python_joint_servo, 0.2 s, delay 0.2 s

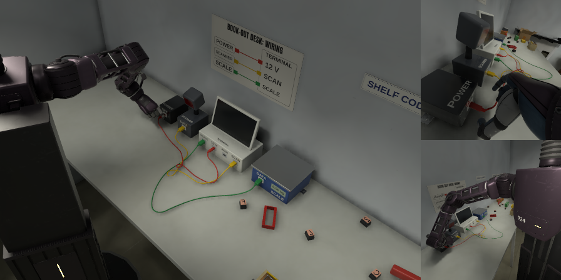R joints 72 53 -126 71 -106 77 20, 372 -489 71, 18 -41 -90, -93 -36 -2, 41, tips 12 3 97, 13 76 99, 5 36 61, -8 33 53, -18 33 47. Torso joints 849. Base. Camera -952 -224 1139, 69 -26 -68, -35 -94 1
arm.servo_j([1.255, 0.925, -2.203, 1.237, -1.859, 1.352, 0.341])
arm.gripper.move(0.041)
arm.move_thumb(0.012, 0.003, 0.097)
arm.move_index(0.013, 0.076, 0.099)
arm.move_middle(0.005, 0.036, 0.061)
arm.move_ring(-0.008, 0.033, 0.053)
arm.move_little(-0.018, 0.033, 0.047)
torso.move(0.849)
base.move(0.000, 0.000, 0.000)

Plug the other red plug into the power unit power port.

arm.servo_j([1.409, 0.987, -2.309, 1.619, -1.871, 1.412, 0.611])
arm.move_middle(0.005, 0.036, 0.062)
arm.move_ring(-0.008, 0.033, 0.055)
arm.move_little(-0.018, 0.033, 0.049)
torso.move(0.847)
